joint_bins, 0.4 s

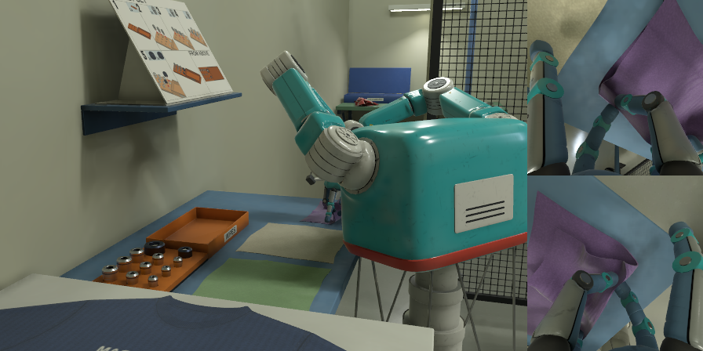R joints 106 45 -102 96 -74 66 36, 485 -138 31, 0 0 -100, -87 -49 0, 0, tips 0 -5 121, 75 0 122, 0 6 121, -83 0 119. L joints 128 23 -116 106 -58 46 115, 365 9 31, -1 0 -100, 87 50 -1, 0, tips 0 9 120, 83 0 119, 0 -3 119, -76 0 122. Torso joints 313. Base. Camera -841 983 488, 84 -50 -22, -51 -86 -1

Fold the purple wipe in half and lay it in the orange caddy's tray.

126 132 126 136 124 124 132 0 128 128 128 128 128 128 128 128 128 128 128 128 128 122 127 129 126 124 135 0 128 128 128 128 128 128 128 128 128 128 128 128 128 128 128 128
